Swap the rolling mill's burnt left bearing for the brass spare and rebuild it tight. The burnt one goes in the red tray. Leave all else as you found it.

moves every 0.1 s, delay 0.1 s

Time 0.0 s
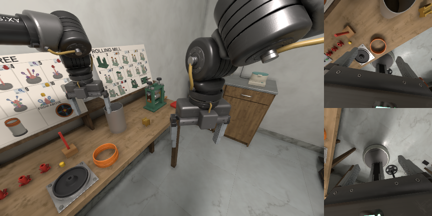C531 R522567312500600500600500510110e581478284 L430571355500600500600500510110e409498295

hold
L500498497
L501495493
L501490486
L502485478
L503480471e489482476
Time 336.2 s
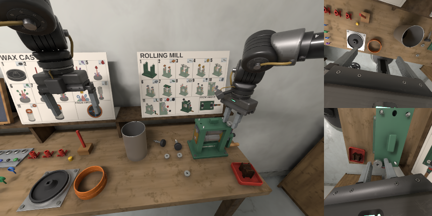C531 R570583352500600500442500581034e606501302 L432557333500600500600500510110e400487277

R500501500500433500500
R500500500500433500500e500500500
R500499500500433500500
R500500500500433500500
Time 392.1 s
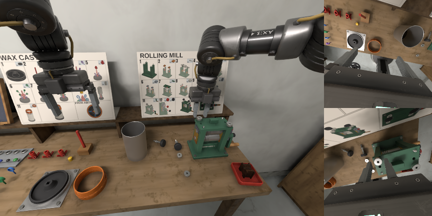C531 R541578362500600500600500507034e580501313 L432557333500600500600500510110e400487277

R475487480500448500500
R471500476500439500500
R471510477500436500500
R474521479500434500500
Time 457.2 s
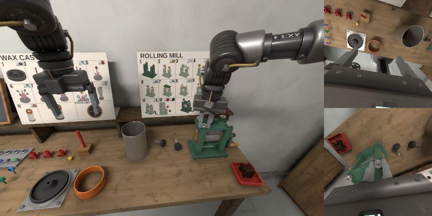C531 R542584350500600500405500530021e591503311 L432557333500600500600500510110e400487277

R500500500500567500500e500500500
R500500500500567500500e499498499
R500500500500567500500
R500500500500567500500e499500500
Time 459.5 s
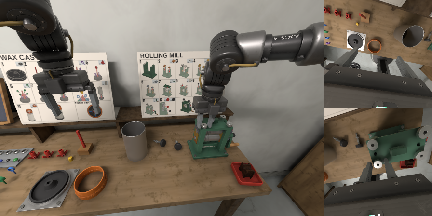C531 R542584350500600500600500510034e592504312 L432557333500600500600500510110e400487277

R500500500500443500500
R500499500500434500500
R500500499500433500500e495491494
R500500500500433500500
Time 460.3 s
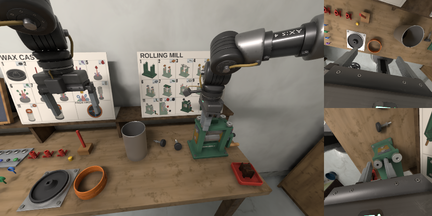C531 R542584350500600500493500600034e589499309 L432557333500600500600500510110e401487277

R500500500500433500500e501501501
R500500500501433500500
R500500500501433500500e501501501
R500500500500433500500
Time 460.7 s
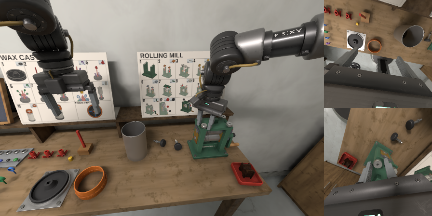C531 R542584350500600500418500557034e589499309 L432557333500600500600500510110e400487277

R500500499500433500500
R500500500500433500500e501502501
R500500499500433500500
R500500500500433500500e501502501
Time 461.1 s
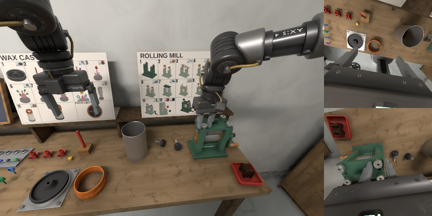C531 R542584350500600500408500461034e589499309 L432557333500600500600500510110e400487277

R501500500500433500500e500501501
R500499500500432500500
R500500500500433500500e500501501
R500500500500433500500
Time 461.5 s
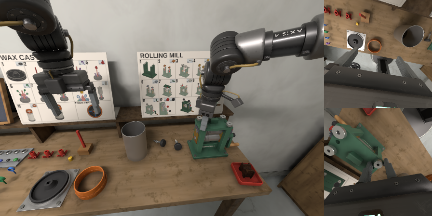C531 R542584350500600500463500407034e589499308 L432557333500600500600500510110e400487277

R500500500500434500500e499499500
R500499500500433500500e500501501
R500500499500434500500
R500500500500433500500
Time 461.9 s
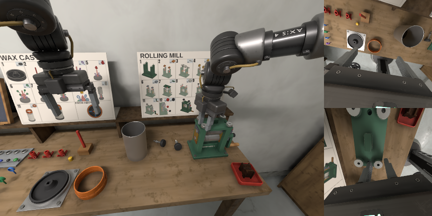C531 R542584350500600500559500419034e589499309 L432557333500600500600500510110e400487277

R500500500500446500478
R500499500500470500500
hold
R500500500
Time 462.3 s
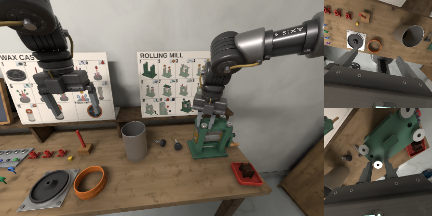C531 R542584350500600500594500466028e588497308 L432557333500600500600500510110e400487277

hold
hold
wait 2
R500500500500525500500
R500500500500550500500
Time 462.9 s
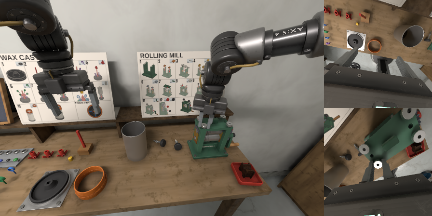C531 R542584350500600500594500467022e588497307 L432557333500600500600500510110e400487277

R500500500500565500500
R500500500500566500500
R500500500500566500500e503507505
R500500500500567500500
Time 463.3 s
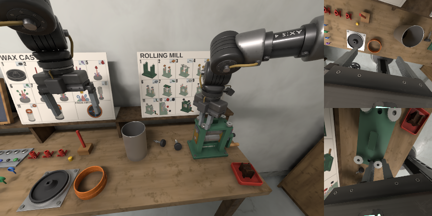C531 R542584349500600500546500411022e590501310 L432557333500600500600500510110e400487277

R500500500500567500500
R500500500500567500500e500501501
R500500500500567500500
R500500500500567500500e499498499
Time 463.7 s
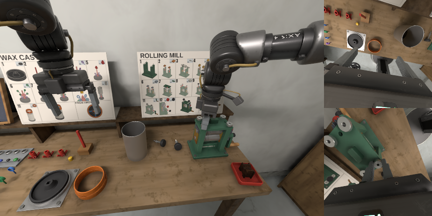C531 R542584349500600500460500408022e591503311 L432557333500600500600500510110e400487277

R500500500500567500500e499497498
R500500500500567500500
R500500500500567500500e500500500
R500500500500567500500e499499499
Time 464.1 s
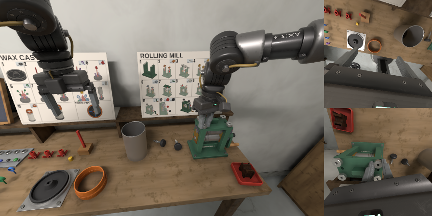C531 R542584350500600500403500474022e591503311 L432557333500600500600500510110e400487277

R500500500500567500500
R500500500500567500500e500500500
R500500500500567500500e499498499
R500500500500567500500
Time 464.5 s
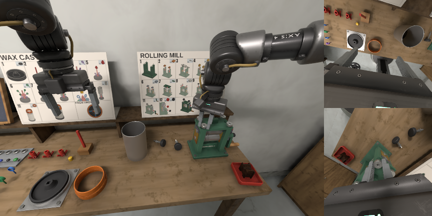C531 R542584349500600500420500560022e591503311 L432557333500600500600500510110e400487277

R500500500500567500500e500500500
R500500500500567500500e500499499
R500500500500567500500
R500500500500567500500e499499499
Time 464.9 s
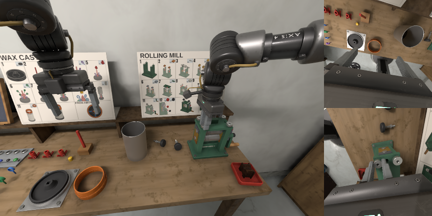C531 R542584349500600500497500600021e591502311 L432557333500600500600500510110e400487277

R500500500500568500500
R500500500500569500500e500501501
R500500500500570500500e500499500
R500500500500565500500
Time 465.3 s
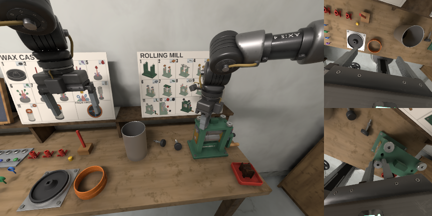C531 R542584350500600500575500566023e591503311 L432557333500600500600500510110e401487277

R500500500500544500500e500500500
R500500500500520500500
hold
hold
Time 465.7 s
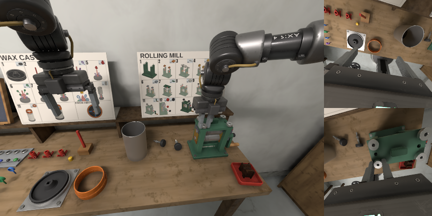C531 R542584350500600500599500512022e591503311 L432557333500600500600500510110e400487277

R500500500500501500512
hold
hold
hold
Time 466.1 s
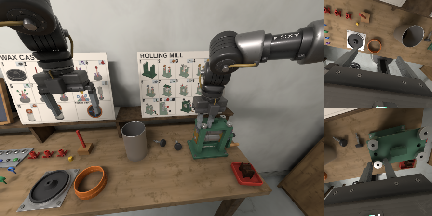C531 R542584350500600500599500511034e591503311 L432557333500600500600500510110e400487277

R500498500
R500489499
R500480499500499500500
R502474500500489500500
